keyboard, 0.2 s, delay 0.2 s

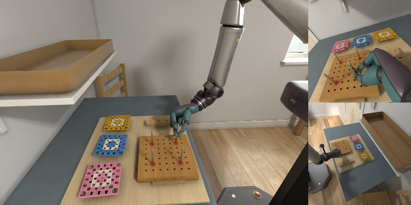R 79 384 452, -24 62 -75, -95 0 31, 0, tips 16 36 125, 17 51 125, 6 45 63, -10 43 56, -22 41 51. Base. Camera 1263, -1 49 87, 100 1 0

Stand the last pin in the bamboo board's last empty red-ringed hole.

> f1 w1
